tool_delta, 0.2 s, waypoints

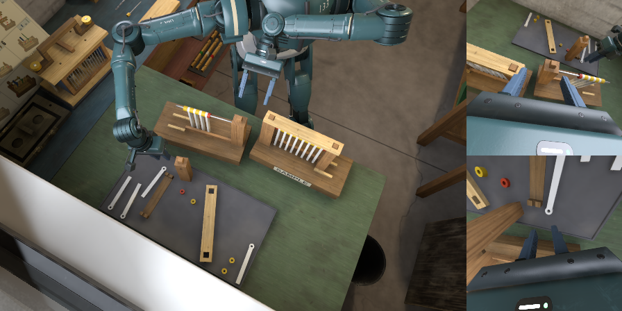R -227 984 405, 28 96 2, -95 27 14, 28. L 73 806 528, -25 66 -71, -95 -2 32, 68. Base. Camera 1907, 1 92 38, 100 -1 0

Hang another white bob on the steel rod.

R516504509489506500500 L500500500500500500500 B500500500
